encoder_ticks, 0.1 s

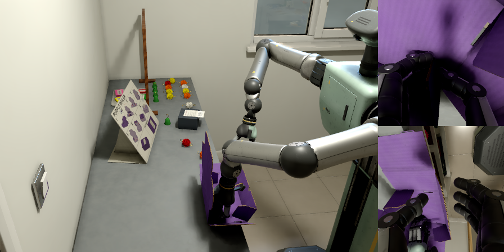R joints 102 67 -124 135 -50 -16 -26, 403 -218 99, 22 27 -94, -98 10 -19, 39, tips 0 -29 145, 23 28 147, 0 27 147, -23 28 146. L joints 86 18 -112 86 -63 -7 89, 557 74 21, 12 -2 -99, -35 93 -6, 0, tips 0 -1 141, 23 -21 145, 0 -15 146, -23 -19 146. Torso joints 756. Base. Camera 804 1051 981, -11 -86 -49, -99 12 1
3210,2806,639,3578,1484,1870,1749,39,0,-29,145,23,28,147,0,27,147,-23,28,146,3032,2252,778,3022,1327,1964,3055,0,0,-1,141,23,-21,145,0,-15,146,-23,-19,146,756,0,0,2048

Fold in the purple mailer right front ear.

3126,2756,636,3639,1516,1701,1797,39,0,-29,146,23,28,147,0,27,147,-23,28,146,3020,2232,767,2988,1323,1972,3047,0,0,-9,136,23,-20,147,0,1,140,-23,-19,146,755,0,0,2048
